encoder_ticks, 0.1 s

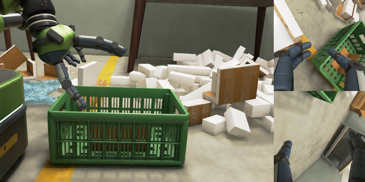R joints -42 -6 114 -28 -105 14, 479 -31 301, 82 0 -57, 49 50 71, 126, tips 0 -75 146, 12 74 147, -12 75 147. L joints 72 -19 114 67 -94 62, 333 455 257, 57 15 -81, 66 -67 34, 38, tips 0 28 146, 12 -27 146, -12 -27 146. Torso joints 44. Camera 544 -577 419, 3 96 -26, 100 -2 5
1568,1981,3342,1731,853,2203,126,0,-75,146,12,74,147,-12,75,147,2869,1834,3347,2805,976,2756,38,0,28,146,12,-27,146,-12,-27,146,44

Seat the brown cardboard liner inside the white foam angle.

1568,1981,3342,1731,853,2202,126,0,-74,146,12,74,147,-12,74,147,2701,1810,3378,2752,1027,2757,38,0,28,146,12,-27,146,-12,-26,146,44
